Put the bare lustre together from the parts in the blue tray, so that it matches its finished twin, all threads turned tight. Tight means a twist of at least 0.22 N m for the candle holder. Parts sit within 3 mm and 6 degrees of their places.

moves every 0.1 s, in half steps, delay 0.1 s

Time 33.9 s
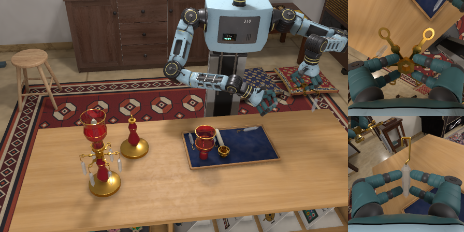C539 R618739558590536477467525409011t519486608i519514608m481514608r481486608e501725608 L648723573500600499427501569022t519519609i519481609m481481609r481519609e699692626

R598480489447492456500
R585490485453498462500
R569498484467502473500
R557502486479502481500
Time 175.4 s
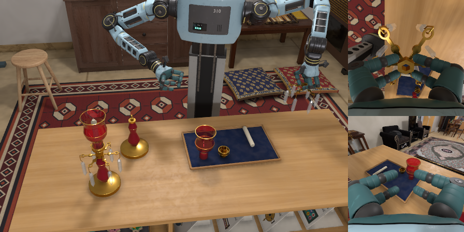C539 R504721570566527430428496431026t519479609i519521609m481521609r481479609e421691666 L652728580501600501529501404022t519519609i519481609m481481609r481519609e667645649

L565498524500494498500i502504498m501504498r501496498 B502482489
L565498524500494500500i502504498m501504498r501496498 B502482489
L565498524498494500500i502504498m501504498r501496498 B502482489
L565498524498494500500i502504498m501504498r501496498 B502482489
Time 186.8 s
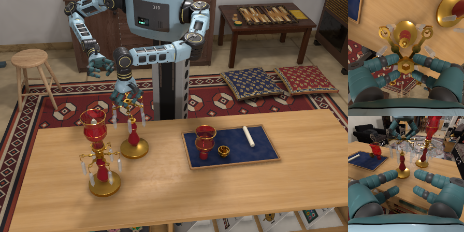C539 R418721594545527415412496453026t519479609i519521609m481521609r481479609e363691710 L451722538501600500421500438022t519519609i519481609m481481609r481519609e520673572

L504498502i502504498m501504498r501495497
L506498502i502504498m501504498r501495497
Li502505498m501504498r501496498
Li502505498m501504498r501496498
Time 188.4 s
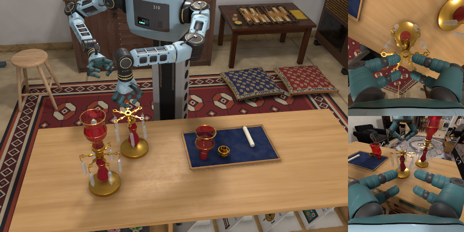C539 R418721594545527415412496453026t519479609i519521609m481521609r481479609e363691710 L452724538501600500427500432017t519517608i519484607m481484607r481516607e520673572

L512538494500460498500t500497501i500502502m500503502r500497502
L510530496500468498500t500496501i500503502m500503502
L506518498t500496501i500503502m500503502r500497502
Lt500496501i500504501m500504501r500496501
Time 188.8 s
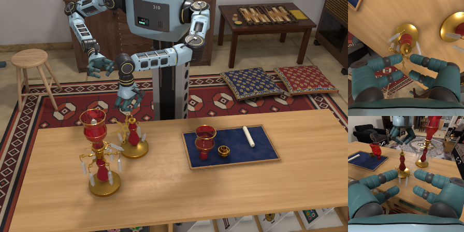C539 R418721594545527415412496453026t519479609i519521609m481521609r481479609e363691710 L453729537502600500441501419010t519513609i519487608m481487609r481513608e521675572

Lt500495500i500505500m500505500r500495500
Lt500495500i500505500m500505500r500495500
Lt500495500i500505500m500505500r500495500
Lt500499500i500501500m500501500r500499500
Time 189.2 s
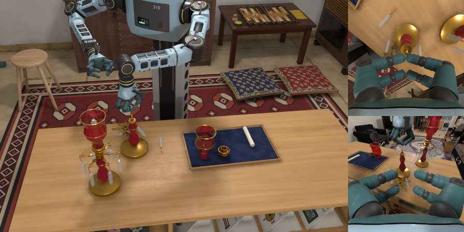C539 R418721594545527415412496453026t519479609i519521609m481521609r481479609e363691710 L453729537502600500442501418000t519507609i519492609m481492609r481508609e521676572

Lt500498499i500503498m500503498r500497498
Li500503498m500503498r500497498
Lt500497498i500504497m500504497
L502500502t500498499i500502499m500502499r500498499
L502490502500498500500t500505503i500496503m500496503r500504503
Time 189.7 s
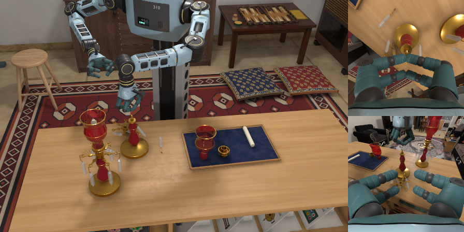C539 R418721594545527415412496453026t519479609i519521609m481521609r481479609e363691710 L453729537502600500442501418000t519506609i519493609m481494609r481506609e521676572

L502478506500496502500t500518509i500482510m500482510r500518510
L497468518498490504500t500525511i500473511m500473511r500526511
L493464532496484504500t500526509i500472510m500472510r500528510
L486474552494478506500t500518505
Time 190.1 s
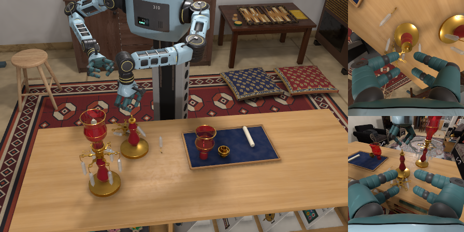C539 R418721594545527415412496453026t519479609i519521609m481521609r481479609e363691710 L453726538501600499445500417034t519526619i519475619m481476619r481524618e521675572

L480490567494472508500
L477514577496470510500
L475534579496468510500t500501500
L477552573496466510500
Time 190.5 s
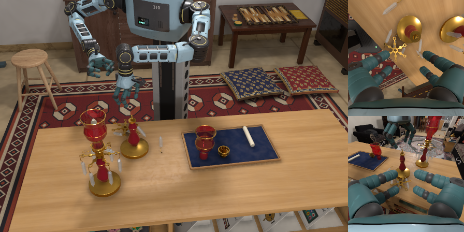C539 R418721594545526415412496453026t519479609i519521609m481521609r481479609e363691710 L449724548497600495458494409061t519539622i519462622m481462622r481538622e524675572

L480564565496466510500
L482574559496468510500
L482578553498468512500
L484584547498468512500
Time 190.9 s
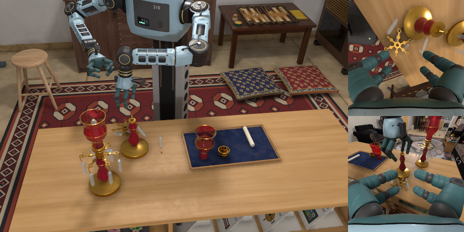C539 R418721594545527415412496453026t519479609i519521609m481521609r481479609e363691710 L445734558493599491476490404061t519539622i519461622m481462622r481538622e525681573

L484586543498468514500
L487588536498468514500
L489588530498470512500
L491580522498472512500
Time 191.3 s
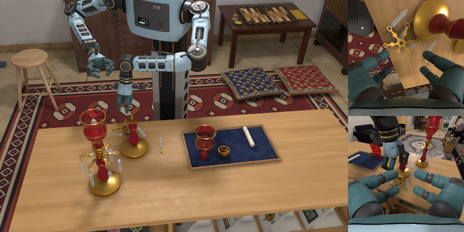C539 R418721594545527415412496453026t519479609i519521609m481521609r481479609e363691710 L443748565489599488494487401061t519539622i519461622m481462622r481538622e525688575

L492572514498476510500
L494558508498482508500
L496544502
L498528500
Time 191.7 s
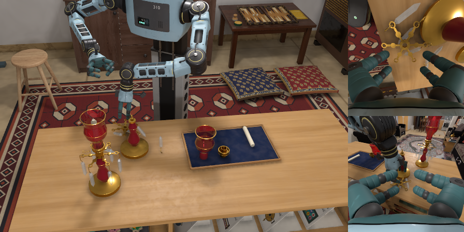C539 R417721594545527415412496453026t519479609i519521609m481521609r481479609e363691710 L441759567486598485507486401061t519539622i519461622m481462622r481538622e525694578

hold
hold
L502504500
hold
hold
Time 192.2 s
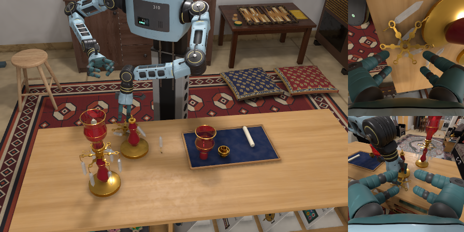C539 R418721594545527415412496453026t519479609i519521609m481521609r481479609e363691710 L440761567485598485509486401061t519539622i519461622m481462622r481538622e524696578

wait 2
Lt500503502i500496502m500496502r500504502
Lt500512507i500488507m500488507r500512507
Lt500519509i500480509m500480509r500520509
Lt500519507i500477507m500477507r500523507
Lt500515502i500484503m500484503r500516503
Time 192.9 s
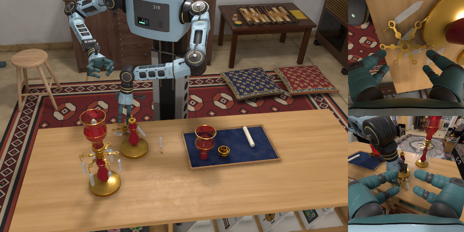C539 R417721594545527415412496453026t519479609i519521609m481521609r481479609e363691710 L441761567485598485509486401084t519551629i519451628m481451628r481549628e524696578

Li500491500m500491500r500509500
hold
Li500499500
Lt500501500r500501500
Rt500492507i500507507m500507507r500493507
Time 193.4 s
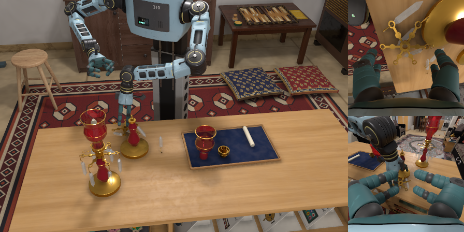C539 R417721594545527415412496453026t519479609i519521609m481521609r481479609e363691710 L441761567485598485509486401112t519566631i519434631m481434631r481566631e524696578

Rt500473516i500530516m500530516r500470516
Rt500452515i500557512m500557512r500443512
Rt500440499i500561500m500561500r500439500
Rt500453488i500547488m500547488r500452488
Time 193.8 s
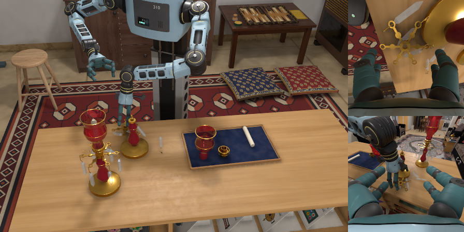C539 R418721594545527415412496453100t519442627i519558627m481558626r481442626e363691710 L441761567485598485509486401112t519566631i519434631m481434631r481566631e524696578

hold
Ri500511492m500511492
hold
Rt500505504i500494504m500494504r500506504 L502500502t500495500i500505500m500505500r500494500
